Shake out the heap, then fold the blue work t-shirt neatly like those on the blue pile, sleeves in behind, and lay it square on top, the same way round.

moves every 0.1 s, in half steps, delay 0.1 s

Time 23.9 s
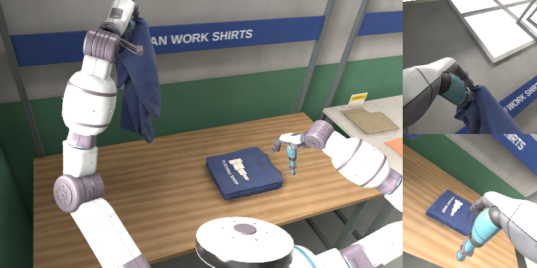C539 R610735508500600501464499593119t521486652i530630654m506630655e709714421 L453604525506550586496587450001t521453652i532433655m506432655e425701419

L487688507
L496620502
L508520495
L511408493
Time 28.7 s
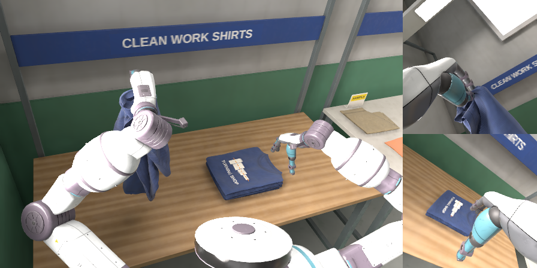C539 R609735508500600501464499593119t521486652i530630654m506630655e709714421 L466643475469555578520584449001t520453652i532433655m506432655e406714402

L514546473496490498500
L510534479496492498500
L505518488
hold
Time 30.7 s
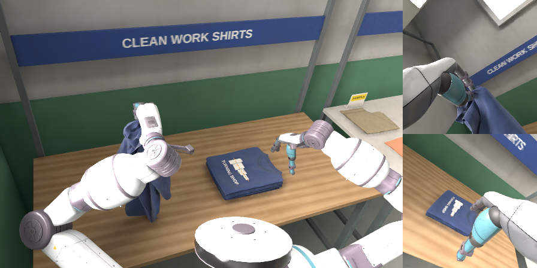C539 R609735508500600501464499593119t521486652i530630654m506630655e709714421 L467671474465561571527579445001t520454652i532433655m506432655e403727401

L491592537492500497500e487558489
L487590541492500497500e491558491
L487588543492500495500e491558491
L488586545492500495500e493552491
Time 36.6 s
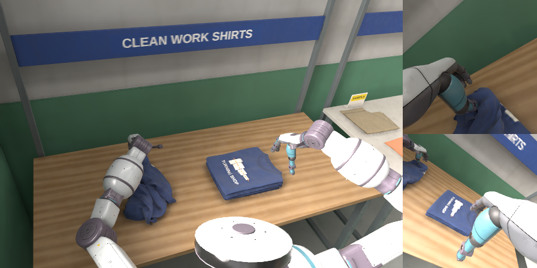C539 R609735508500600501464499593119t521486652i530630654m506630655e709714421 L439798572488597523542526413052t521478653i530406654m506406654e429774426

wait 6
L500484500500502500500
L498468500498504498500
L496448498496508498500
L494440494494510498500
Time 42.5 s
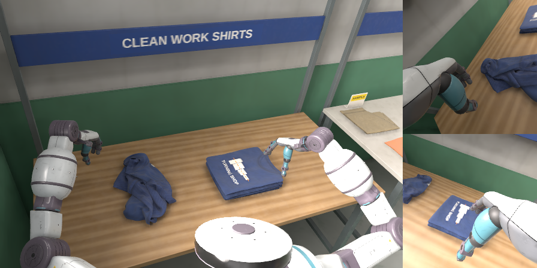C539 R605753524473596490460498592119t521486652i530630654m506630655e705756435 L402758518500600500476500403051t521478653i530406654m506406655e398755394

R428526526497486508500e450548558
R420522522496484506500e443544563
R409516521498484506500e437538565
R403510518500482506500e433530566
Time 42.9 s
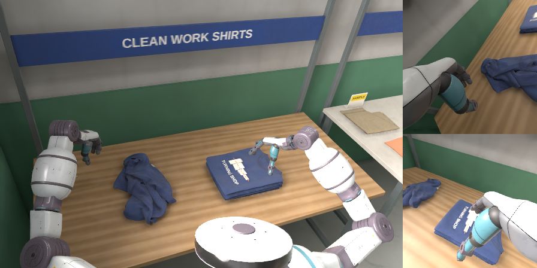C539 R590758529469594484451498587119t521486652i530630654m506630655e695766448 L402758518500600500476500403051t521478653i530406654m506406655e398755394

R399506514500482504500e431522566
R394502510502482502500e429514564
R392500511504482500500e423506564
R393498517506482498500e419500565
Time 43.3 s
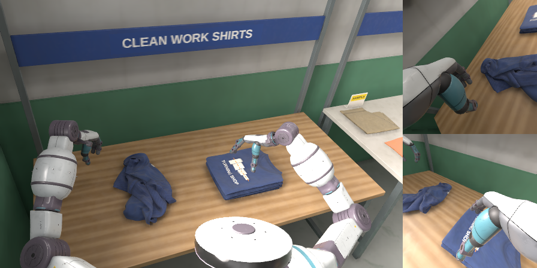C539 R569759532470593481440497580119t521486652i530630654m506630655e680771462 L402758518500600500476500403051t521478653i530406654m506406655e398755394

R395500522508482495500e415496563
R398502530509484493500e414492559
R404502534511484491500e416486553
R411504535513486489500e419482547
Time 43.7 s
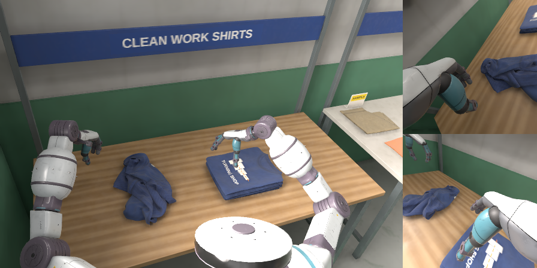C539 R548759537476595482430496571119t521486652i530630654m506630655e663771475 L402758518500600500476500403051t521478653i530406654m506406655e398755394

R416504533513488489500e421480542
R420502528513488489500e429478536
R426502524513490489500e432476531
R431498521513490489500e436474527
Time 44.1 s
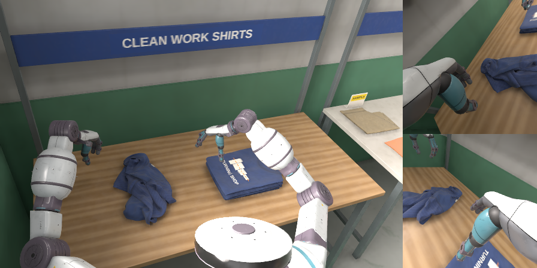C539 R531760544486598488423497564119t521486652i530630654m506630655e646766484 L402758518500600500476500403051t521478653i530406654m506406655e398755394

R439496517511492489500e444474523
R445494514511492489500e445474520
R453496512509492491500e455478516
R459496509509494493500e463484511
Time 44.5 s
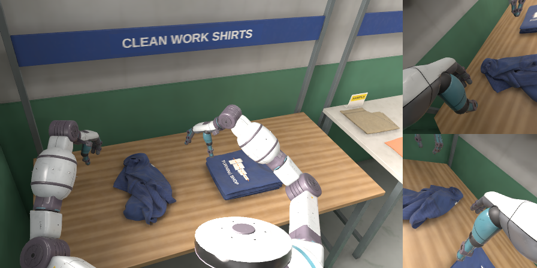C539 R519759548495600495419499559119t521486652i530630654m506630655e633760490 L402758518500600500476500403051t521478653i530406654m506406655e398755394

R469496509507496493500e471484508
R474496504506496496500e478488506
R482498503506498496500
R490498501504498498500
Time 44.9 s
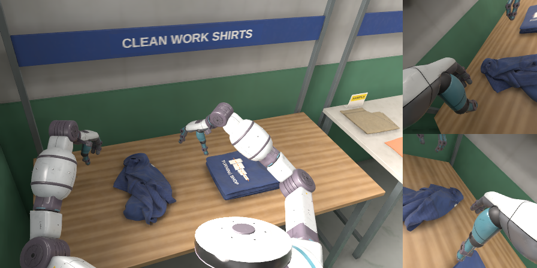C539 R513758550499600499417500556119t521486652i530630654m506630655e626757492 L402758518500600500476500403051t521478653i530406654m506406655e398755394

R496498500
hold
hold
R496500494500504500500t500501501i500499501m500498500 L504504502500502500500t500497500i500501500m500502500
R489502489500510500500t500505501i500495501m500495500 L510510503500504500500t500498500i500500501m500501500
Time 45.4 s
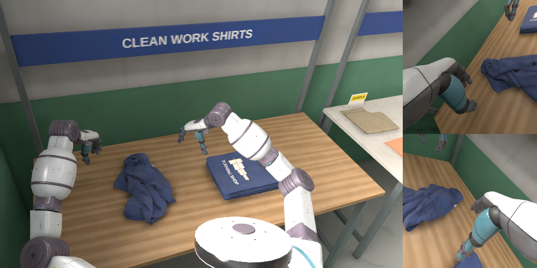C539 R512758550500600500417500556119t521486652i530630654m506630655e625756492 L402758518500600500476500403051t521478653i530406654m506406655e398755394

R483502483500516500500t500508501i500492501m500492500 L516516505500508500500t501492499i500504499m500502499
R478502480500520500500t500511501i500491500m500490500 L521518506500510500500t500499500i500501500m500501500
R476502476500522500500t500512501i500495499m500489500 L525520508500510498500i500502500
R476504474500522500500i500497498m500489500 L523520508500508500500t500493499i500506500m500503500
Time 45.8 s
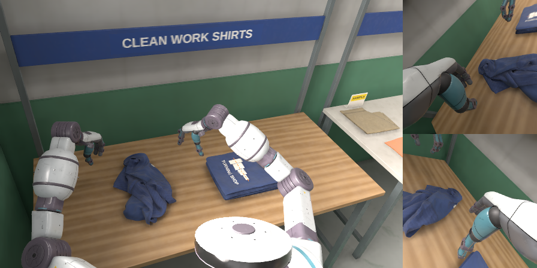C539 R509758547500600500423500564107t521493653i530619657m506622654e624756493 L405761519500600500472500404044t522472653i530409654m506408654e399757395

R476504476500522500500i500496499m500489500 L521522506500508500500t500501500i500501500m500501500
R476504476500522500500t500501498i500493499m500489500 L521520506500510500500t500497500i500502500m500502500
R476506476500522500500t500504499i500491500m500489500 L521522506500510500500t500504501i500498500
R476508476500520500500t500508500i500490500m500489500 L521522506500510500500
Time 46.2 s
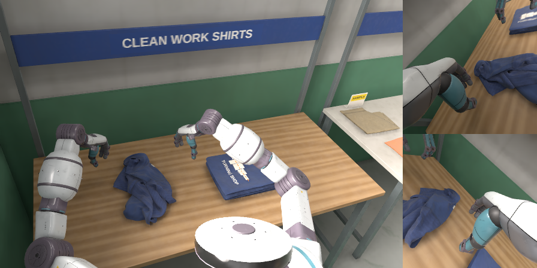C539 R504759542500600500434500575088t521503654i530613655m506608654e620756493 L409765521500600500465500406041t522472653i530411654m506409654e400759397

R478508476500520500500t500510500i500489500m500489500 L521524506500510500500
R478508478500522498500t500511500i500489500m500489500 L519524507500508498500
R478510478500522498500t500510500i500489500m500495500e476492504 L516524505500508498500e502506502
R476512476500522498500t500510500i500495500m500496500 L516524505500510500500
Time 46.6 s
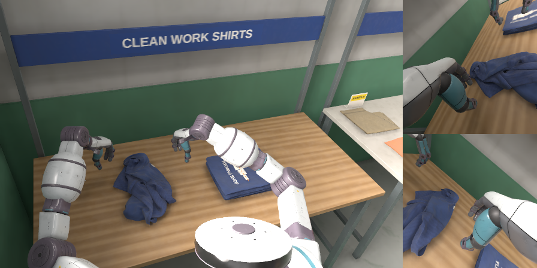C539 R500761537499600500447500585064t521513653i530599655m506594655e616757494 L413770522500600500459500409043t522474653i530410654m506410654e401762398

R478512476500522500500t500510500i500495500m500498500 L516524505500510500500
R478512478500522500500t500501500m500497500 L516524505500510500500
R480514478500522500500t501510499i500489499m500495499 L512524505500508500500
R478514476500520500500t500501500i500498500m499500500 L512524505500508500500
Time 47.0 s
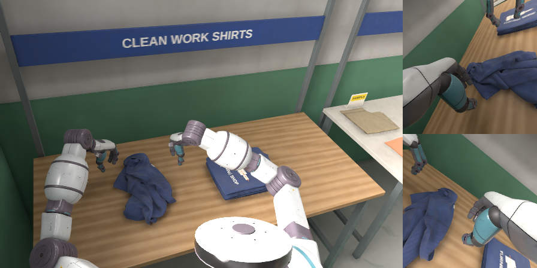C539 R495763533500600499461500592047t521523654i530592655m506590654e611756494 L417775523500600500453500412043t522474653i530410654m506410654e402764399

R478514478502520498500t500505500i500497500m500499500 L512524505500510500500
R478516478500522498500t500499500i500504500m500502500 L512524505500510500500
R478516478500522498500 L512526503500510500500
R480518478500522500500t500499500e470496500 L510528503500508500500
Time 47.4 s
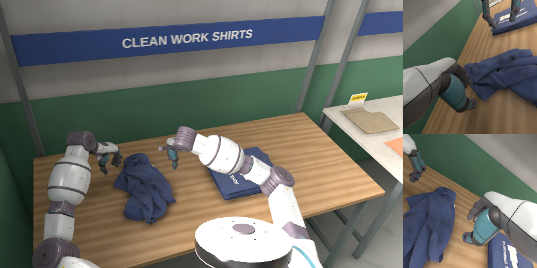C539 R491766528500600500475500597041t522527653i530588655m506589654e604757494 L419780524500600500447500415043t522474653i530410654m506410654e403766400

R480518478500522500500e476482502 L510528503
R480518478500522500500e476472502 L508526503500502500500
R480518478500522498500e476466502 L508526503
R480518479500522500500e476464502 L506526504
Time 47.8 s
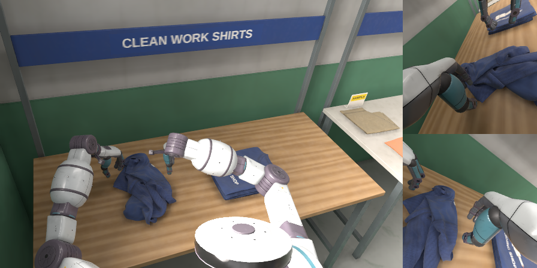C539 R487770523499600500491500600044t522526653i530590654m506590654e598755495 L422785524500600500444500417043t522474653i530410654m506410654e404769400

R480524479500522500500e474468500 L506530504
R480530479500522500500e476470500 L506528504
R480540478500520498500e470472498 L508528503
R482548479500520498500e474478498 L506530502
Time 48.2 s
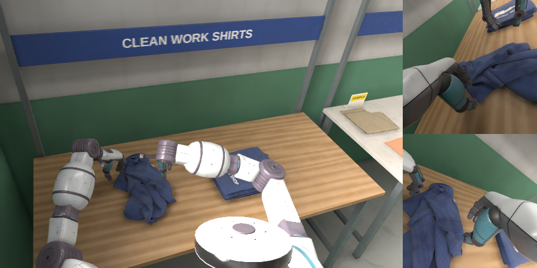C539 R482775519499600500507500600044t522526653i530590654m506590654e593748495 L423791525500600500444500417043t522474653i530410654m506410654e405772400

R482548481500518500500e476478498 L504526502
R487544485500516500500e478478498 L504524500
R491534489500514500500e482482497 L504516500
R493522493500510500500e490486499 L502510502
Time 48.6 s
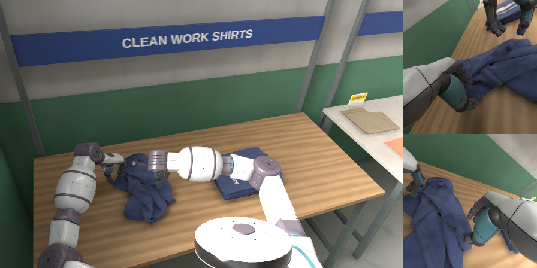C539 R479785515500600500520500598044t522526653i530590654m506590654e588744494 L424797525500600500444500417043t522474653i530410654m506410654e405774399

R496510494e492492499
Re498498500 L500504500
hold
hold
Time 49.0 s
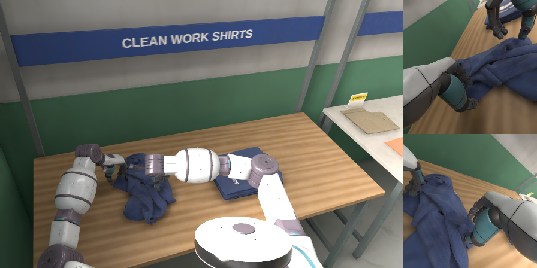C539 R478788514500600500524500597044t522526653i530590654m506590654e586742494 L424798526500600500444500417043t522474653i530410654m506410654e405775399

hold
hold
hold
R500512500e502488500 L500510500
R500524500e502478500 L500518500
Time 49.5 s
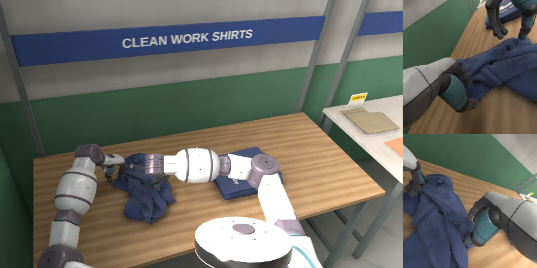C539 R478788514500600500524500597044t522526653i530590654m506590654e586742494 L424798525500600500444500417043t522474653i530410654m506410654e405775399

R500532500e502486500 L500524500
R500530500e500502500 L500522500
R500530500 L500522500
R502530500 L500520500
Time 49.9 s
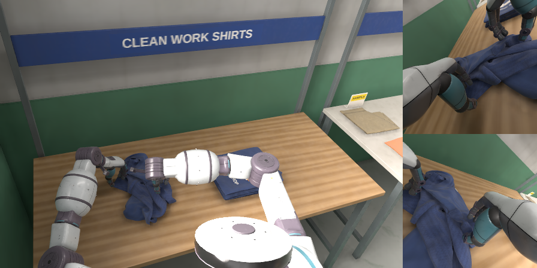C539 R478794514500600500524500597044t522526653i530590654m506590654e586739494 L424802525500600500444500417043t522474653i530410654m506410654e406777398

R502526500 L500518500
R500520500 L500514502
L500508500
R500504500 L500504500
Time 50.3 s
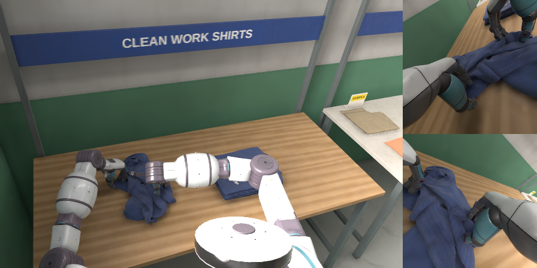C539 R478799514500600500524500597044t522526653i530590654m506590654e587743494 L424806526500600500444500417043t522474653i530410654m506410654e406779398

hold
L500500500
hold
L500502500
L500504500
L500506500
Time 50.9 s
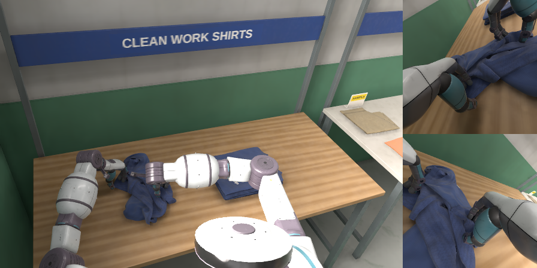C539 R478799514500600500524500597044t522526653i530590654m506590654e587743494 L424806526500600500444500417043t522474653i530410654m506410654e406779398

L500508500
L500510500
L500510500
L500508500500498500500
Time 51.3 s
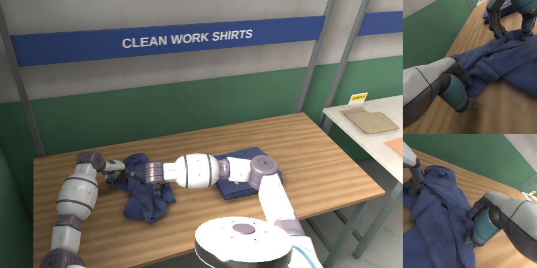C539 R478799514500600500524500597044t522526653i530590654m506590654e587743494 L424808526500600500444500417043t522474653i530410654m506410654e406780398

L500508500
L498508500
L498510500
L500512500m500499500
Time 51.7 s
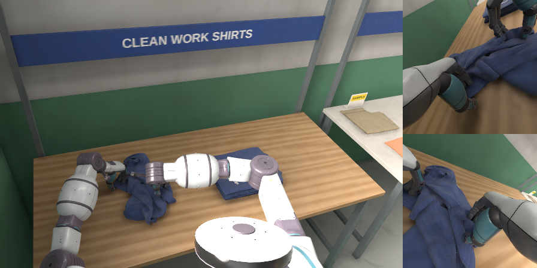C539 R478799514500600500524500597044t522526653i530590654m506590654e587743494 L424809526500600500444500417043t522474653i530410654m506410654e406780397

L500514500
L498502500
L498500500i500499501m500499501
hold
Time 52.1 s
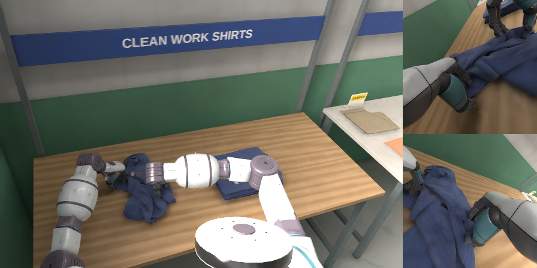C539 R478799514500600500524500597044t522526653i530590654m506590654e587743494 L424809525500600501444501417043t522474653i530410654m506410654e406781397

hold
L500504500500500500500
Li500499500
hold
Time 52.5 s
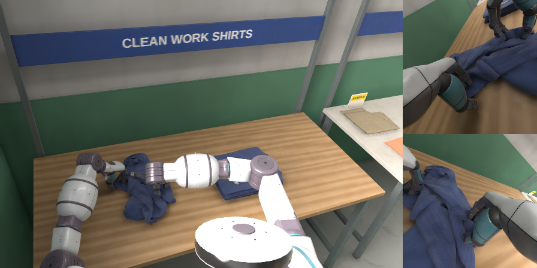C539 R478799514500600500524500597044t522526653i530590654m506590654e587743494 L424809526500600500444500417043t522474653i530410655m506410655e406780397

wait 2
Rt500503500i500498500m500498500 Lt500497500i500503500m500503500
Rt500506500i500496500m500496500 Lt500495500i500506500m500505500
Lt500495500m500505500
Rt500505500i500496500m500496500 Lt500495500i500506500m500505500
Rt500504500i500496500m500496500 Lt500496500i500506500m500505500
